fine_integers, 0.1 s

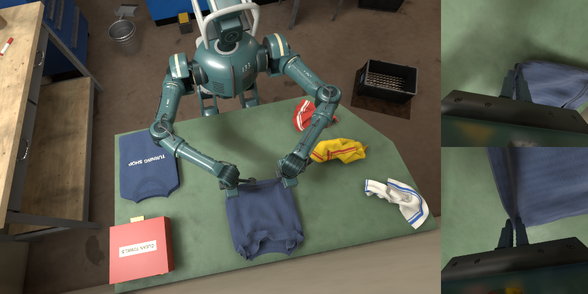R 556 -101 874, 0 0 -100, 100 0 0, 7. L 562 125 876, 0 1 -100, 100 0 0, 7. Base. Camera 767 -110 1843, -39 0 -92, 19 98 -8
55638,-10093,87387,-22237,-22177,-52,698,56247,12498,87600,-22172,-22170,-56,747,0,0,0

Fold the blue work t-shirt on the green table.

55785,-10114,90485,-22245,-22196,-38,621,56406,12499,90695,-22153,-22151,-57,683,-3,0,0
